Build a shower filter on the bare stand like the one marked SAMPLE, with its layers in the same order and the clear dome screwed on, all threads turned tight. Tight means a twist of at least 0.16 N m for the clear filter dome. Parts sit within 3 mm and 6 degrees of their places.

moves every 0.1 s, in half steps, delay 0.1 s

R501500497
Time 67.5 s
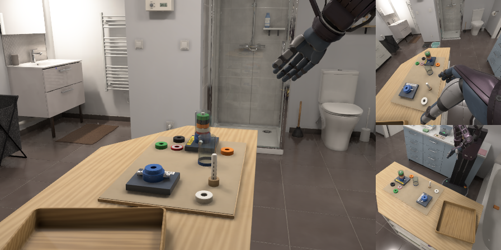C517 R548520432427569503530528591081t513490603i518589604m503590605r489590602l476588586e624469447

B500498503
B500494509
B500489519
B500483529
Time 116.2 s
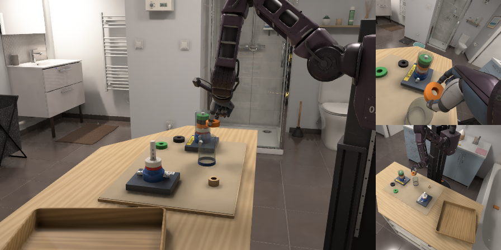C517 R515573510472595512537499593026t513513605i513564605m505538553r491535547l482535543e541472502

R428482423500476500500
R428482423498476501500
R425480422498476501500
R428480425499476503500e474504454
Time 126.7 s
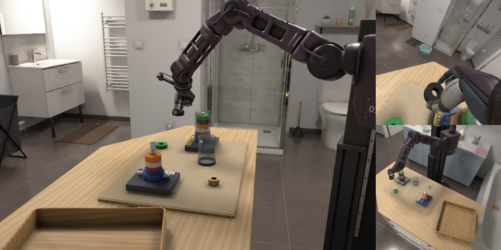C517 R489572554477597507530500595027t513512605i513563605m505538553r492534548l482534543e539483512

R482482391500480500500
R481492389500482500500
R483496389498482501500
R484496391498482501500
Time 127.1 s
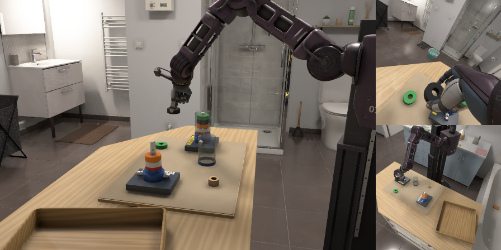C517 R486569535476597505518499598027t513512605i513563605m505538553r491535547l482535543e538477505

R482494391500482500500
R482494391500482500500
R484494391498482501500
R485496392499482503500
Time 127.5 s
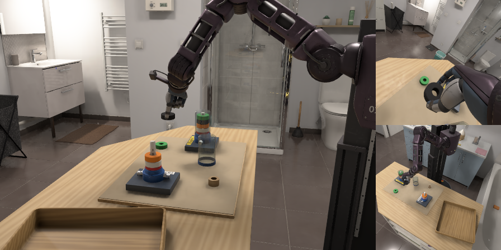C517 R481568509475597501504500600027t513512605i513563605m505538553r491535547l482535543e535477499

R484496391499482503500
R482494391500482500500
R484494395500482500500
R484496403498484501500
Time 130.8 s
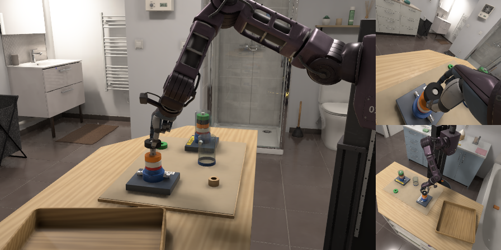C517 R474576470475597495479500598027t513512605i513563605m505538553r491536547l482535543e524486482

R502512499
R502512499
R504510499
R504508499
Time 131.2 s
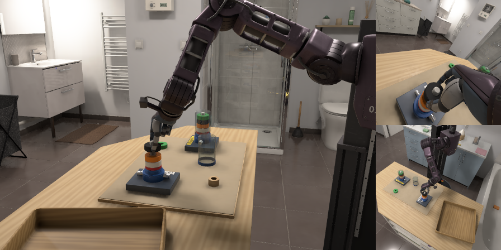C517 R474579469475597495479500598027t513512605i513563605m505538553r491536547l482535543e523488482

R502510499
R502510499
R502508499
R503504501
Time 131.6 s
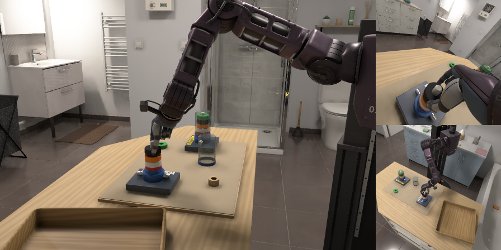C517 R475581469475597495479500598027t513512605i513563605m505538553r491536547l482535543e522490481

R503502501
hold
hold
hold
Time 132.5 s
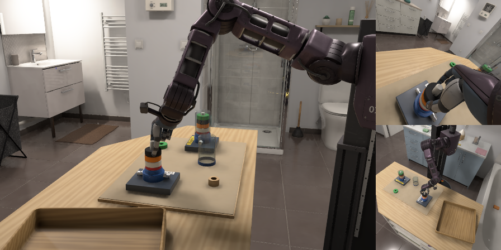C517 R475581470475597495479500598030t513509605i512566605m505538553r491536547l482535543e522490481

R503460501t500487500i500515500m500500505r500499504l500500503
R502434512499504503500t499492500i500511500m500500505r500499503l501498504
R502422529500506504500m500500505r500499505l500499503
R505448562500508504500m500499504r500500503l501498503
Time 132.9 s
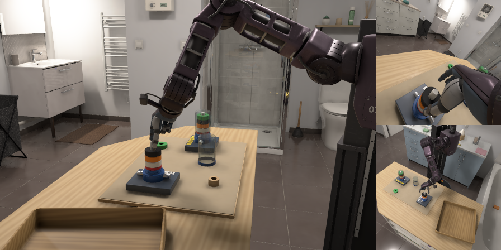C517 R474570472473596495482500598048t512498605i512579606m505538558r491535551l482534547e527482485

R503484591500508504500t500501500m500499504l500499503e524480546
R502522606500508504500r500500502l501499502
R501540604501506504500
R502550602501506504500l500500501
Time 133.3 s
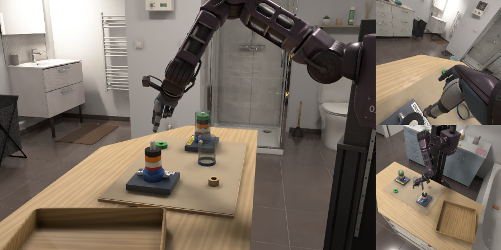C517 R475570490470595496487500599047t512499605i512580606m505537562r491535554l482532549e530481495

R502550602501506504500r500499501
R503550604501506504500
R501548604501506504500
R502550602500506504500
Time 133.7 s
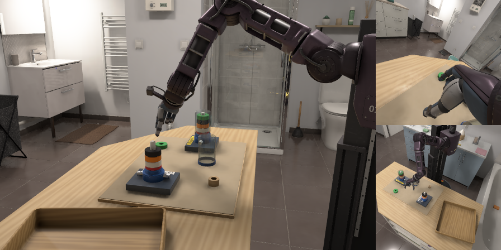C517 R475582514468595497491500600047t512499605i512580606m505537562r491534555l482532550e530487501

R502550602500506504500
R501548598501506504500
R501544592501506504500
R503538580
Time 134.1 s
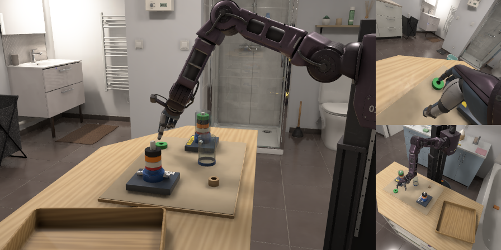C517 R474593535465594498495500600047t512499605i512580606m505537562r491534555l482533550e528496506

R502532568501504502500
R501530549501504502500
R502528529
R503518514
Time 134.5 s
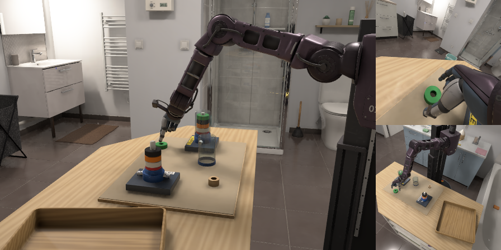C517 R474599545465593499497500600047t512499605i512580606m505537562r491534555l482533550e527504508

hold
hold
hold
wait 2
R501498497
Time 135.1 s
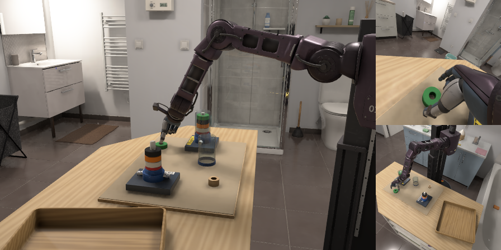C517 R475600547464593499497500600047t512499605i512580606m505537562r491534555l482533550e527505509

R501502497t500511500i500489500
R501508497
R501516497t500510500i500490500
R501522497t500508500i500491500
R501522497t500507500i500495500
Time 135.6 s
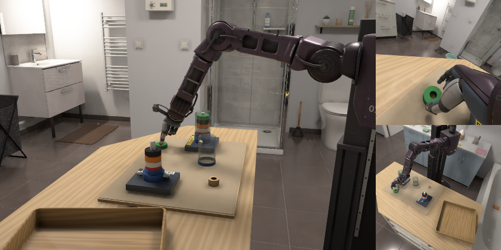C517 R474603546464593499497500600029t512511605i512567606m505537562r491534555l482533550e527508509

R501516497t500498500i500498500
R501510497t500501499i501495499
R501506497t500507499i501489498m500500498r500500498l501501498
Rt501513498i502486497m500500497
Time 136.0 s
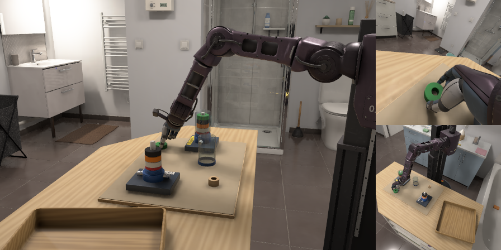C517 R474606546464593499497500600027t513511605i513564605m505537562r491534555l482533550e527510510

Ri501488498r500500497
Rt501515498i501486498m500500497l501500498
Rr500500498
Rm500500497r500500498l500500498
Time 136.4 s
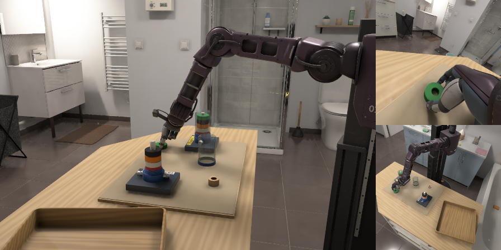C517 R474606546464593499497500600026t513512604i512563605m506537558r492534552l483533547e527510510

Rr500500498l500500498
hold
Rm500500498r500500498l500500498
hold
hold
Rm500501498r500501499l500501499
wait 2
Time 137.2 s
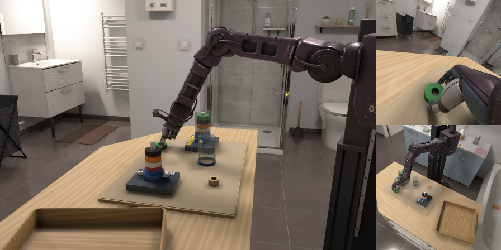C517 R474606546464593499497500600026t513512604i512562605m506538553r492534548l482534544e527510510

R503480490500498500500
R502460482500494500500r500501499l500501499
R501448457501490502500
R503448428501486502500
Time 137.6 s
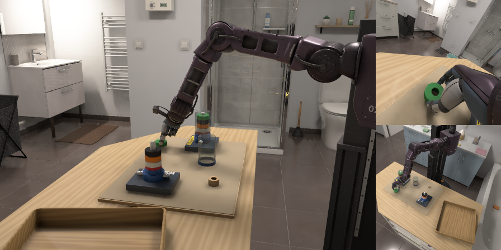C517 R474598540464593497492500600026t513512604i512562605m506538553r492535547l481535543e527503508

R504450409500484500500
R501450401500484500500
R500450399500484500500
R501450401500484500500
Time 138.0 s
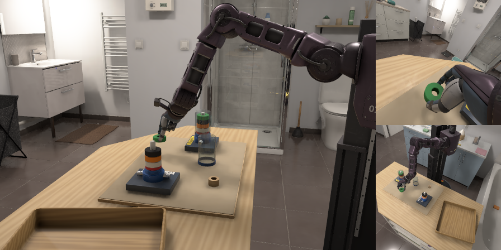C517 R474589523464593494483499598026t513512604i512562605m506538553r492535547l481535543e529492505

R503450400499484498500
R503450400499484498500e507462474
R501452401498484501500e506466472
R501452401498484501500
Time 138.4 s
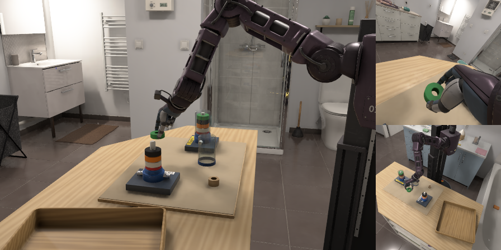C517 R474578500465593490470500596026t513512604i512562605m506538553r492535547l481535543e531484500

R501450401500484500500
R502450403500484500500
R501454408500486500500
R501460414500486500500
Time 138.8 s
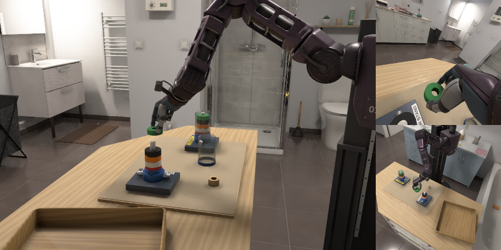C517 R474569483466593487462499592026t513512604i512562605m506538553r492535547l481535543e532478495

R503472424500486500500
R502488439498488501500
R501508459497490499500
R501524480500492500500
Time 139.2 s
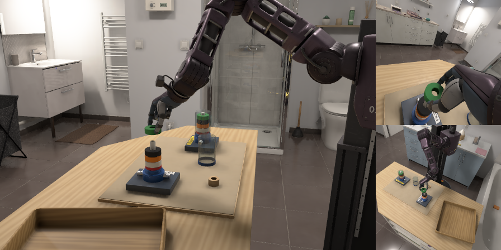C517 R475567470468593483453500588026t513512604i512562605m506538553r492535547l481535543e531478491

R502522493500494500500
hold
hold
hold
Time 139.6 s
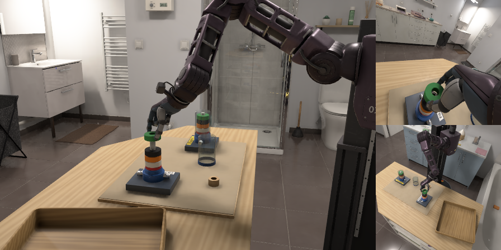C517 R475570469469593483452500587026t513512604i512562605m506538553r492535547l481535543e530480491

hold
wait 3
R500502500t499514498i502486497r500501499
R498506501e496504495
R500510500
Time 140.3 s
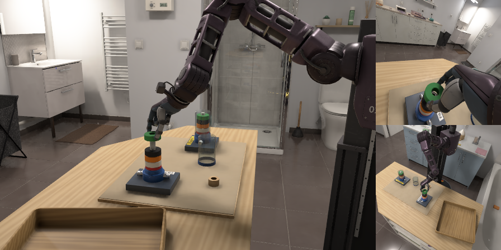C517 R474571470469593483451500587026t511512604i512562605m506538553r492536547l481535543e529481491

R502510499
R502510499t502514498
R502510499
R502510499
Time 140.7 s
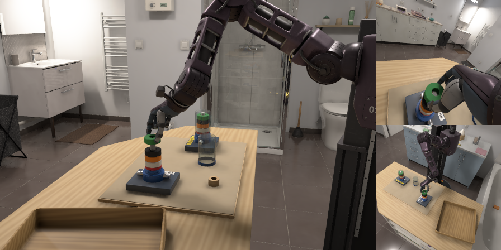C517 R474573469469593483452500587026t512512604i512562605m506538553r492536546l481535543e528482490

R502510499
R502510499
R502510499
R502510499
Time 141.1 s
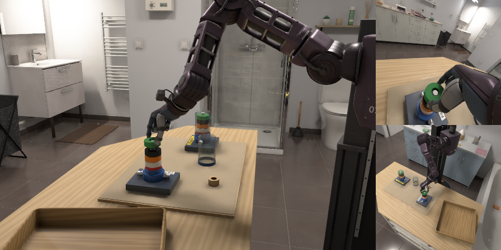C517 R474575469469593483451500587026t512511604i512562605m506538553r492536546l481535543e527484490

R502510499
R502508499
R502506499
R504504499
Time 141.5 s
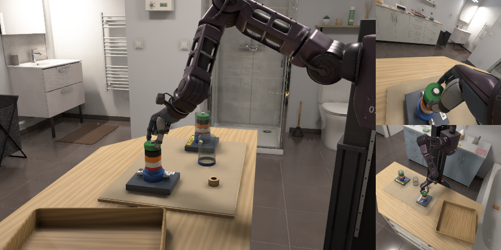C517 R474577470469593483452500587026t512511604i512562605m506538553r492536546l481535543e526486491

hold
hold
R502498499
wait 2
Rt501511499i501490498
Rt500504500i500496500
Rt500499500i500501500
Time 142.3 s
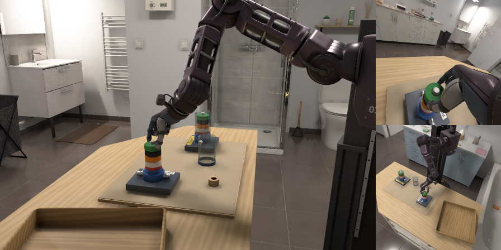C517 R474577469469593483452500587027t512511604i512563605m506538553r492536546l481535543e526486491

R502496499t500497500i500503500
R502482499499504498500t500495500i500505500
R505468502500508496500t501484499i501519499m500499504r500499503l500499503
R518456514503514490500t501480498i501523498m500500505
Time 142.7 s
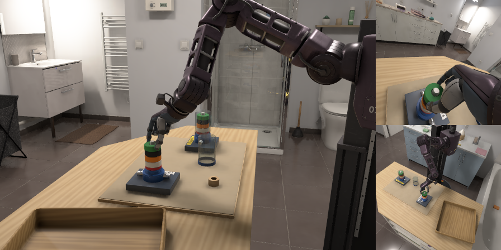C517 R474575470469594483453500588033t512507605i512567606m506538553r492536547l481535543e528483490

R536458531505518485500t501485499m500500505r500498506l501498505
R553478550504520483500m500500505r500499503l500499502
R567500564504522483500m500499504l501498503e523474517
R575514572504522483500m500499503r500500502e521480516
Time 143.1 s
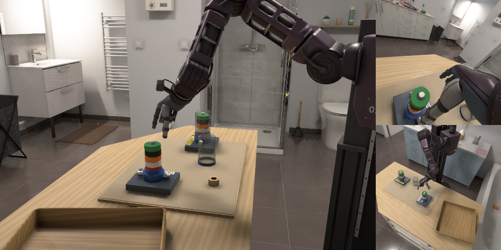C517 R482569477477597489465502593061t513489603i513588604m506537560r492534552l482533547e533476493

R577516573504522483500m500500502
R576516571507522485500l500500501
R576514570507522485500r500500502
R571514567505520485500
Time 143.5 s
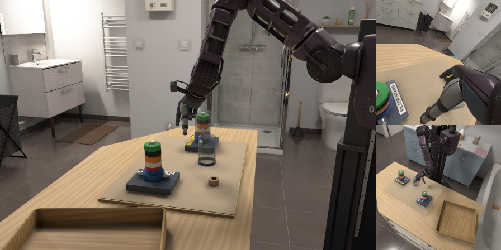C517 R500573495487599496482502598061t513490603i513589604m506537562r492534554l482532549e537473496

R567514564503518486500l500501501
R559512554503516486500
R549510545504514488500
R536514531505512490500
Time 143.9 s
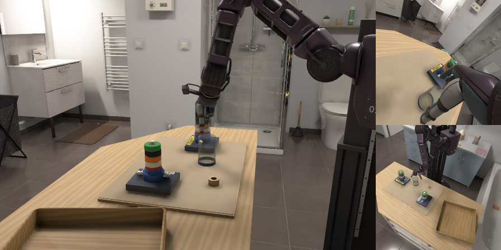C517 R512576507496600498493501600061t513490603i513589604m506537562r492534555l482533550e540471499

R523518521503510492500
R512514510
hold
hold
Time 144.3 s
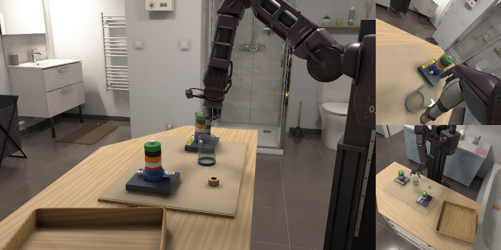C517 R516578510500600500498500600061t513490603i513589604m506537562r492534555l482533550e539473500

hold
hold
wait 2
Ri502501500m499500508
Ri504501501m499508526
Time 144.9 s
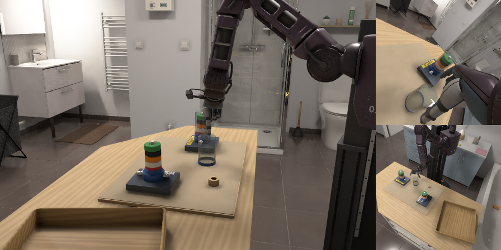C517 R516578510500600500498500600061t513490603i513589604m505536564r492534555l482533550e539473500

Ri506500501m499532540
Rm501545534
Rm501540516
Ri501500500m501526502
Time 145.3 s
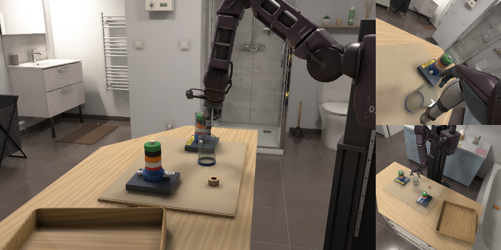C517 R516578510500600500498500600081t513490603i519589604m505577606r492534555l482533550e539473500

Rm500513499
hold
R499502498t500510501i500490501m500488500
R499510498t500511501i500488501m500488500
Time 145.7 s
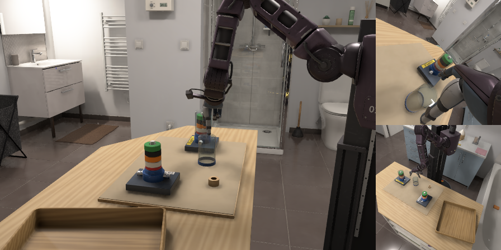C517 R515578510500600500498500600081t513492604i520586605m505587605r492534555l482533550e539473500

R499518498t499515501i500488500m500488500
R501526497t499512500i500490500m500489500
R501530497t500503500i501500500m500498500
R502530499t501510500i500496500m500494500r500500499l500500499
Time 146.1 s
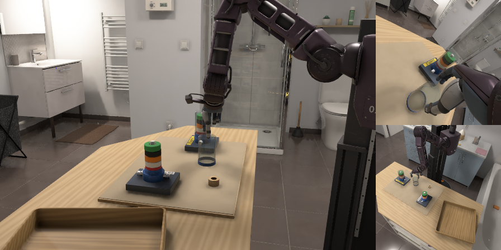C517 R515583509500600500498500600054t512506605i520573606m505572605r492534555l482533550e536478501

R502526499t501500500i500496500m500499500r499500500l501500500
R502520499t500499500i500496500m500499500
R499512498t500507500i500499500m500497500
R501508497t501518499i500495500m500493499r500500498l500500498
